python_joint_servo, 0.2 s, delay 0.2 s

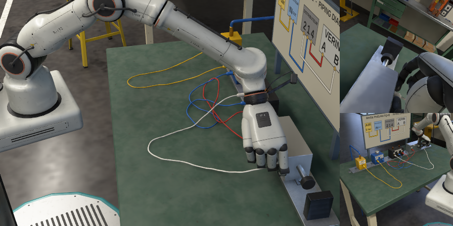R joints 38 51 69 -61 58 88, 599 -563 892, 14 -5 -99, -37 -93 0, 3, tips 22 49 154, 29 83 157, 9 64 89, -15 61 79, -31 60 72. Torso joints 538. Base. Camera -40 -1322 1778, 32 75 -58, 91 -42 -4
arm.servo_j([0.664, 0.892, 1.203, -1.060, 1.020, 1.531])
arm.gripper.move(0.003)
arm.move_thumb(0.022, 0.049, 0.154)
arm.move_index(0.029, 0.083, 0.157)
arm.move_middle(0.009, 0.064, 0.089)
arm.move_ring(-0.015, 0.061, 0.079)
arm.move_little(-0.031, 0.060, 0.072)
torso.move(0.538)
base.move(0.000, 0.000, 0.000)

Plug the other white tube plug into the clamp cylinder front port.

arm.servo_j([0.689, 0.733, 1.382, -1.062, 0.984, 1.543])
arm.gripper.move(0.025)
arm.move_thumb(0.023, 0.034, 0.156)
arm.move_index(0.025, 0.099, 0.157)
arm.move_middle(0.009, 0.062, 0.104)
arm.move_ring(-0.014, 0.057, 0.091)
arm.move_little(-0.030, 0.056, 0.081)
